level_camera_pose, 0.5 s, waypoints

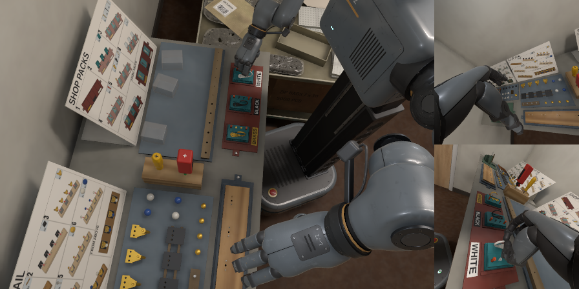R 165 1042 688, -1 99 -15, -57 -13 -81, 0, tips 17 38 107, 24 51 109, 6 44 66, -13 41 59. L 120 540 43, 0 100 0, 94 0 34, 96, tips 17 13 122, 29 -106 123, 6 -107 125, -18 -107 121. Base. Camera 1097, 5 93 36, 100 -6 0
R541761422499599485443487419000t500500500i500500500m500500500r500500500 L530635261500600500594500534096t500500500i500500500m500500500r500500500 B500500500

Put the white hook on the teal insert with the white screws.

R540762423495597476442477422000t501502499i500496498r500501500
